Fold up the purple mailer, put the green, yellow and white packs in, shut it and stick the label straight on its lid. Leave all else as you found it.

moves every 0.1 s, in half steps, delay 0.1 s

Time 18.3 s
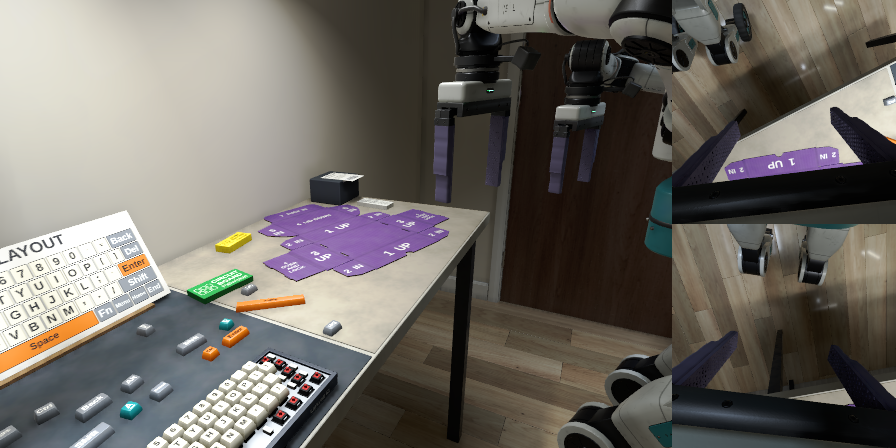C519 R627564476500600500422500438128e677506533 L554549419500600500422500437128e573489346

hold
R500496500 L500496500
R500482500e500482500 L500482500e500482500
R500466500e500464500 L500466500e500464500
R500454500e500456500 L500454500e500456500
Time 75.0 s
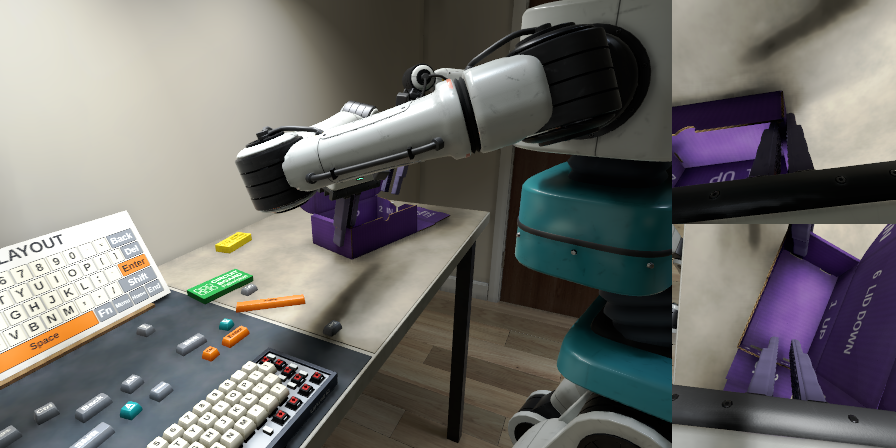C519 R528568492472594481415484550006e621512514 L499585459485597521424502435008e481528376

R433494441518430539500
R416500440522434534500
R403502439525438527500
R397504440526442521500
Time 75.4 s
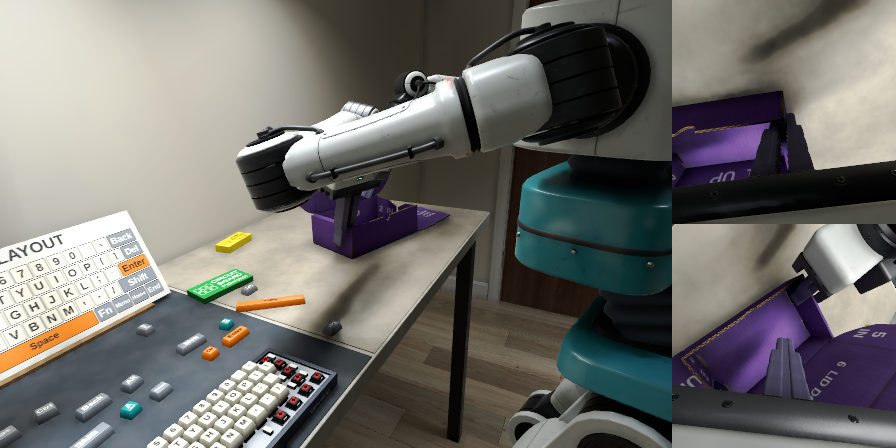C519 R511567479459588477410457497000e614516512 L499585459485597520424502435008e481528376

R407514448522452519500
R427530461520464516500
R454540477514478510500 L500504500
R480536491505490504500 L500512500
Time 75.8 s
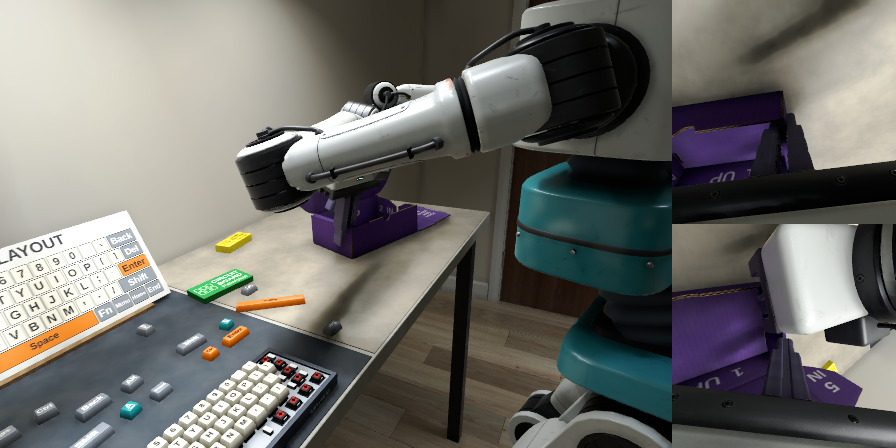C519 R493572469456587476423450461000e596517502 L499585459485597521424502435008e481528376

R497532502 L500518500
R503534505 L502522499
R503540505 L502526499
R504544507 L502528499
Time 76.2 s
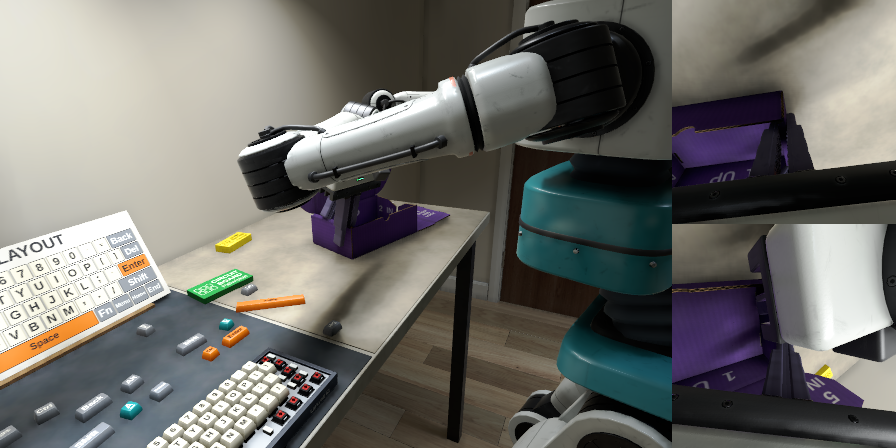C519 R491574468454585475425448459000e595520501 L499585459484597521424502435008e481528376

R504546507
hold
hold
hold
R507548503502502492500
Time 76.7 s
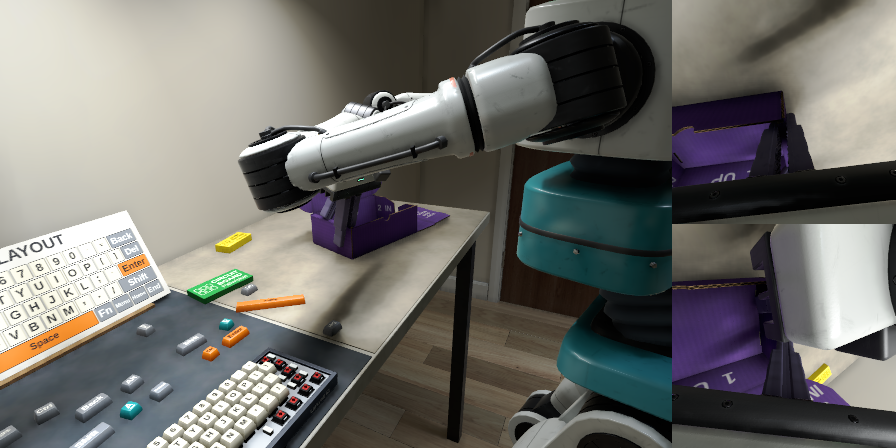C519 R491574469453585475426447458000e595520501 L499586459484596521424502435008e481528376

R508550505
hold
hold
hold
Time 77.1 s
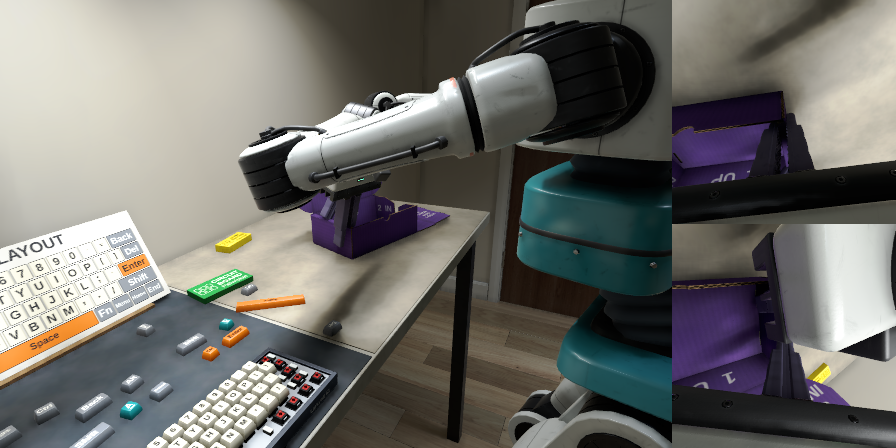C519 R491574469452584475427446458000e596521501 L499586459484596521424502435009e481528376

hold
R507550503
hold
hold
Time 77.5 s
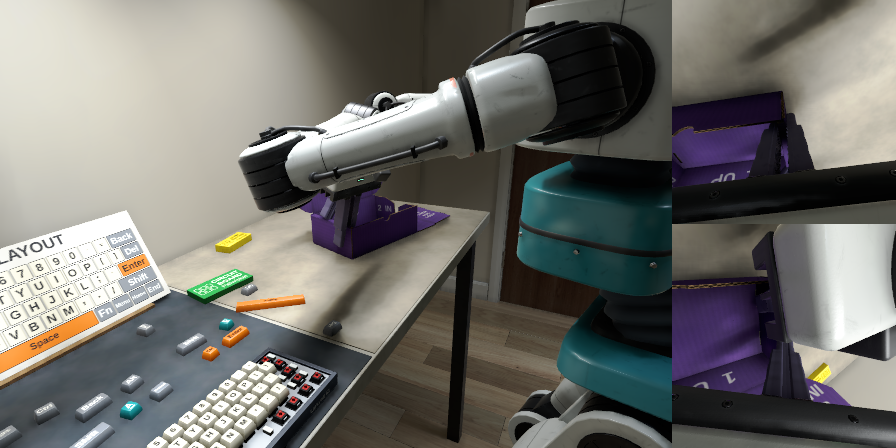C519 R491574469452584476427446458000e596521501 L499586459484596521424502435009e481528376

hold
hold
hold
hold
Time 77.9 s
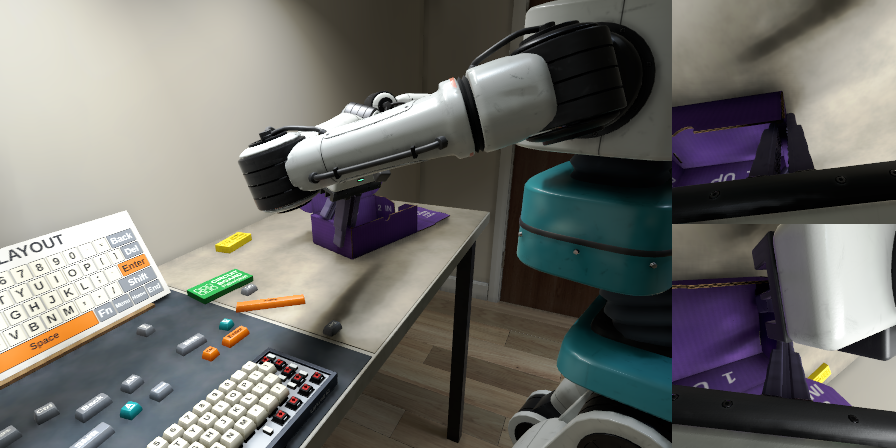C519 R491574469452584476427446458000e596521501 L499586459484596521424502435009e481528376

hold
hold
hold
hold
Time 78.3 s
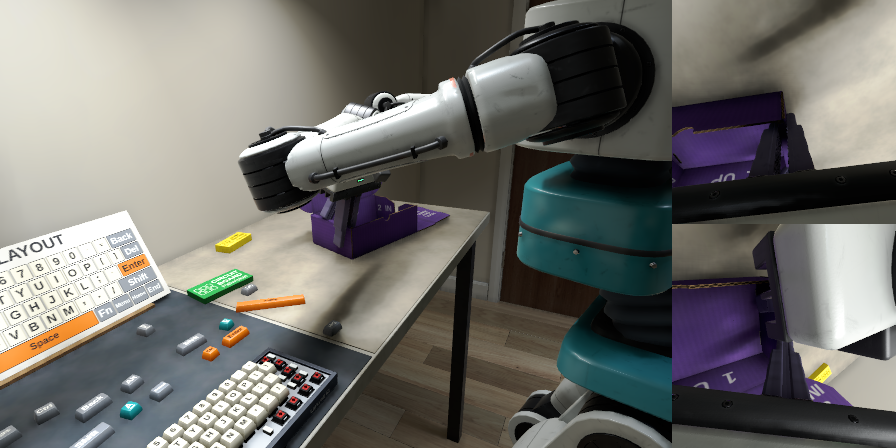C519 R491574469452585476427447458000e596521501 L499586459484596521424502435009e481528376

hold
hold
hold
hold
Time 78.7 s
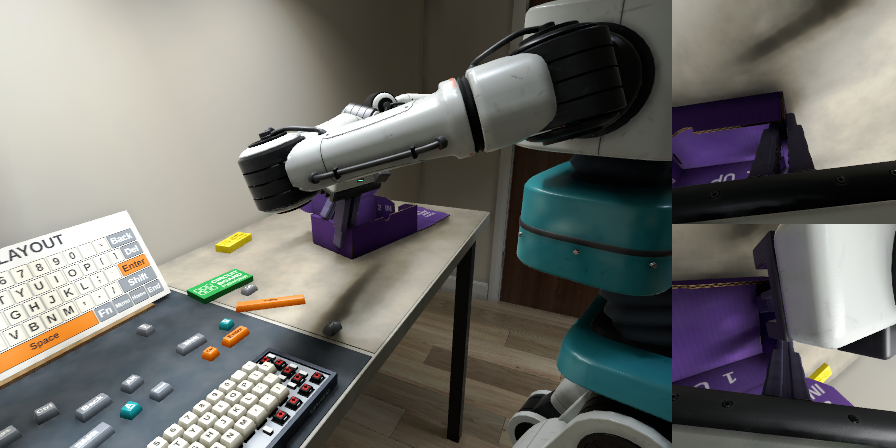C519 R491574469453585476426447458000e596521501 L499586459484596521424502435009e481528376

hold
hold
R512500504500506488540 L502516499
R523460509497512488540 L502508499
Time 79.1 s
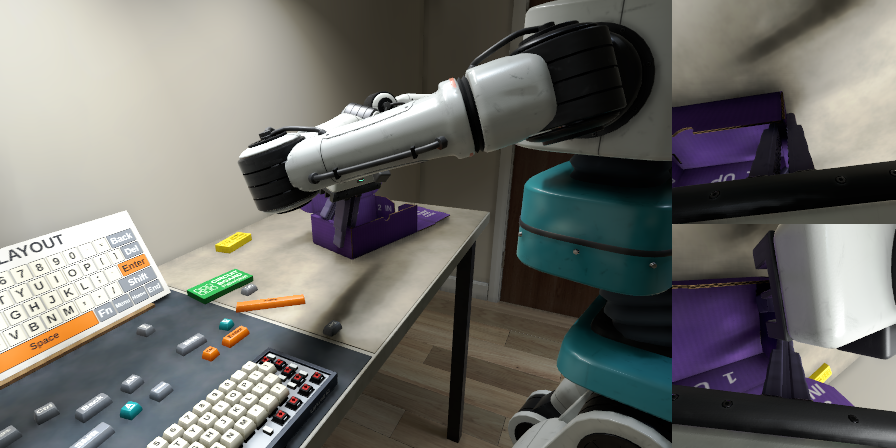C519 R491574469453585476426447459000e596521501 L499586459484596521424502435009e481528376

R553452527487528487540 L500502500
R588472548479546483540 L500496500
R605492559474554479540
R605498559473556477540 L500496500
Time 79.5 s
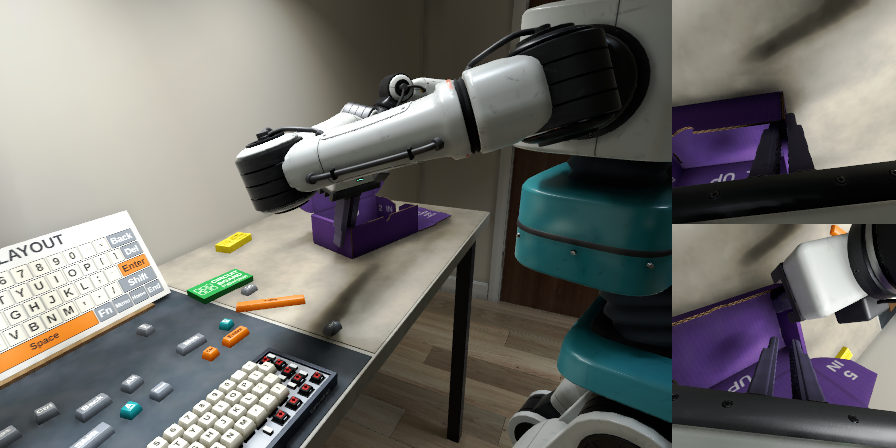C519 R505567476457587477413453485028e605516508 L499586459485597520424502435009e481528376

R591504560476562470537
R578506562476570463500 L500500500
R565510560479574461500
R555514560486572459500
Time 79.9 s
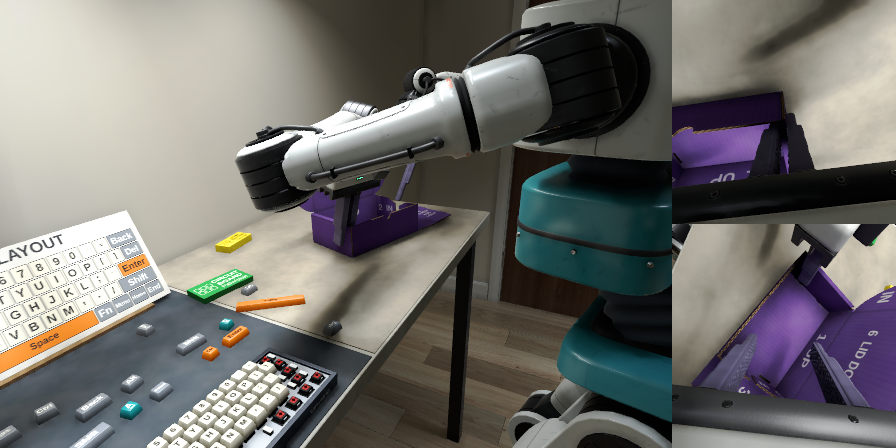C519 R525568489466592480411476538076e620515514 L499585459485597520424502435009e481528376

R545530552491564463500e501484502
R536546541493554471500 L500502500500500500510
R522548524497532485500 L500502500500500500506
R507538507500510496495
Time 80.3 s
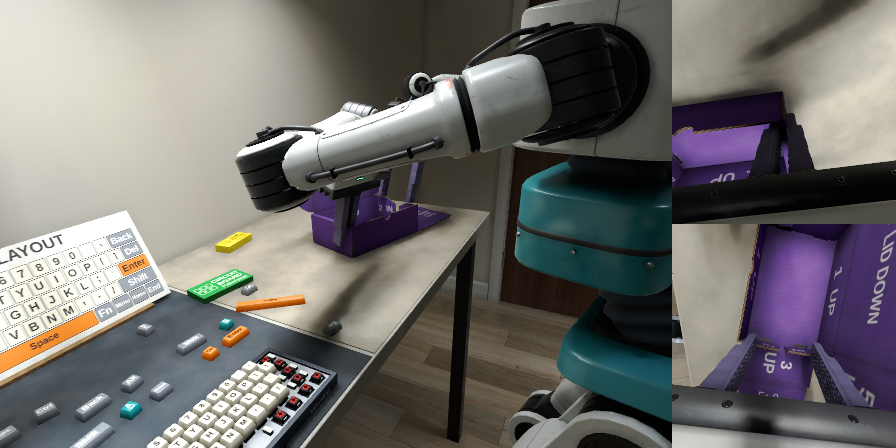C519 R534575499481597484434499575076e622513514 L499586459485597520424502435009e481528376

R503528501
R501528502502500499486
R500528504 L498502501
R499530503502498499494
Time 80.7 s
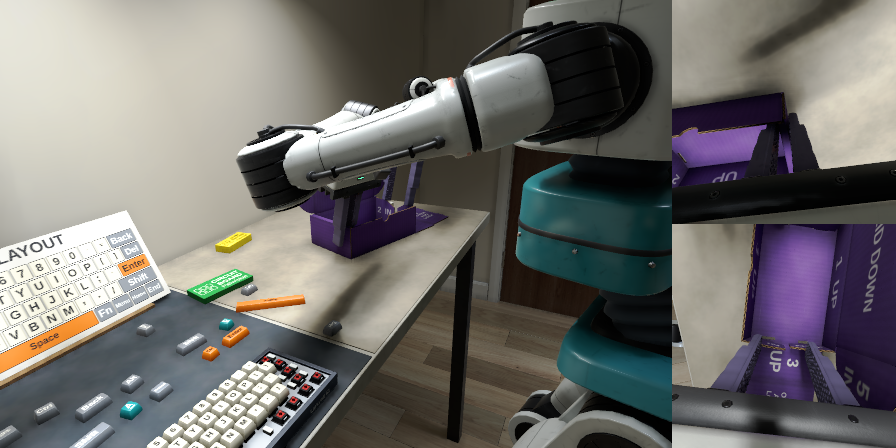C519 R535576499481597484436500577062e622514514 L499585459485597520424502435015e481527376

R499530503
R500532504 L499504503500500500492
hold
hold
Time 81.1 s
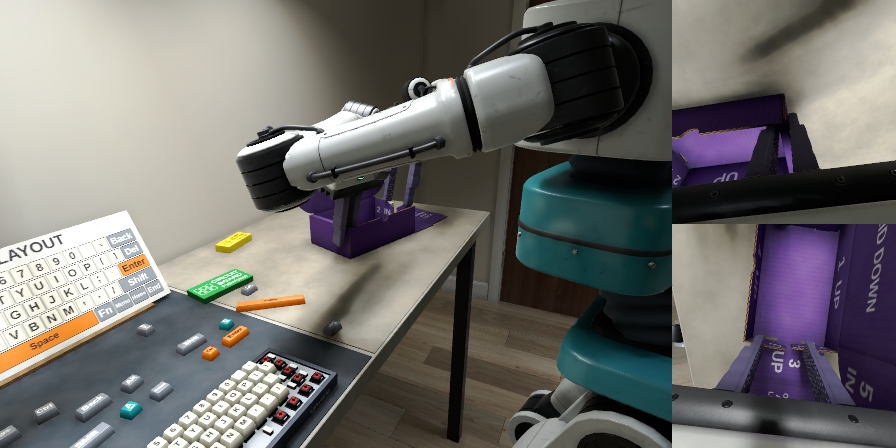C519 R534576498481597482435502576056e622514514 L500585459485597521424502435015e481528376

hold
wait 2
L500502504501502497497
L500502504501502497497
L500502504501502497497
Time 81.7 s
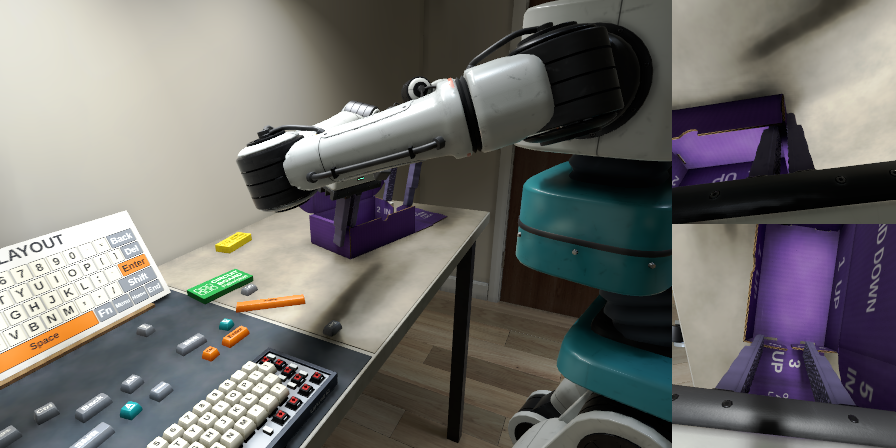C519 R534576498482597482435502576056e622514514 L499585458484597520424501435009e481528376

L500502504501502497497
hold
R498524504506498501460
R488488500508488505460
R474450493508474512460
R459446469507450526460
R453470449511432536500
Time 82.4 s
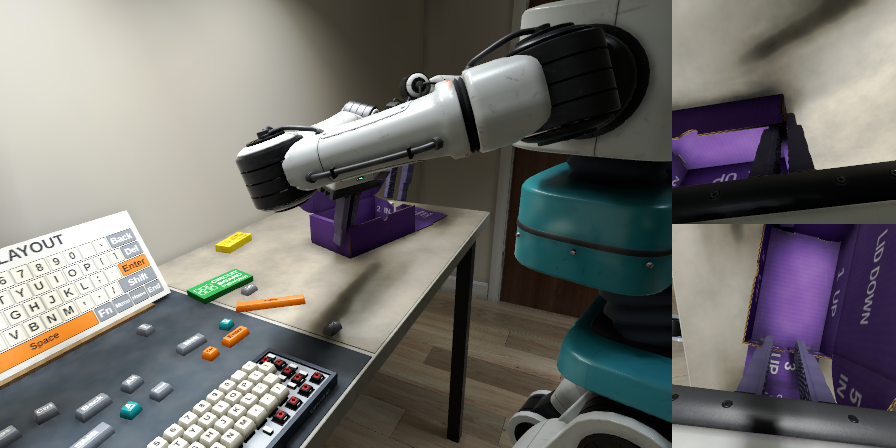C519 R532572498480596483428498570019e620512514 L499585459485597521424502435009e481528376

R448490441514426541500
R441494438517428541500
R425496436518432536500
R410498439522436531500
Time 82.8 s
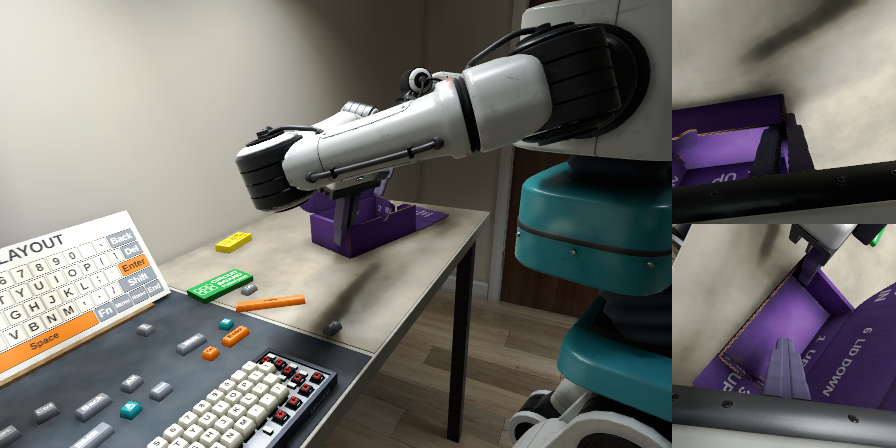C519 R520567486464591478408469522000e618515513 L499585459485597521424502435009e481528376

R402504440524440525500
R401508443526446521500
R416522452521458517500
R439536465516470514500
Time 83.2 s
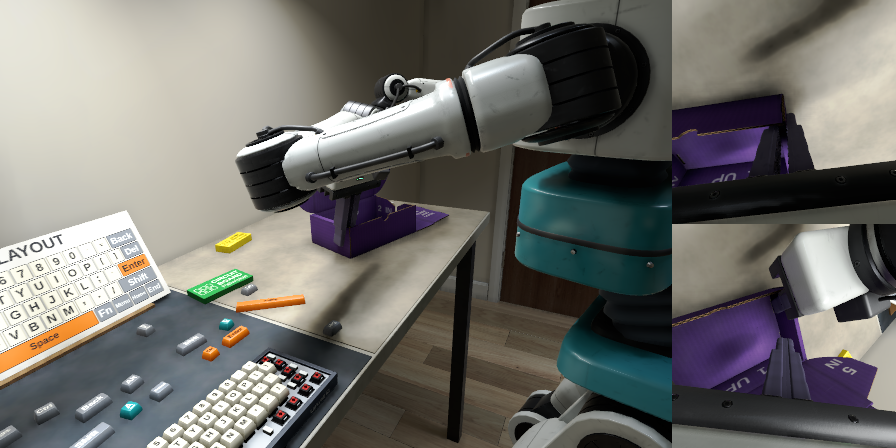C519 R499568473458587475417452473000e600517505 L499585459485597521424502436009e481528376

R469540485510484508500 L500508500
R492534498 L500514500
R502530506 L500520500
R503538508 L500526500500500500500
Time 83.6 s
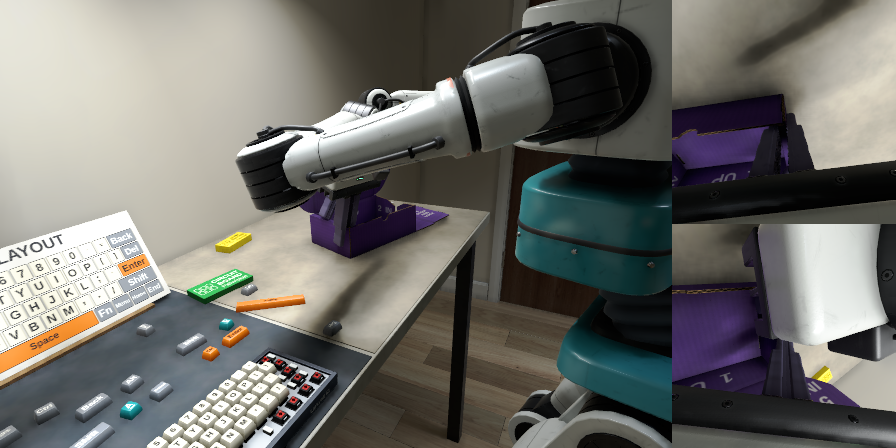C519 R490574468456586476425449457000e593519500 L499585459485597521424502435009e481528376

R503542508 L500528500
R503546508
hold
hold
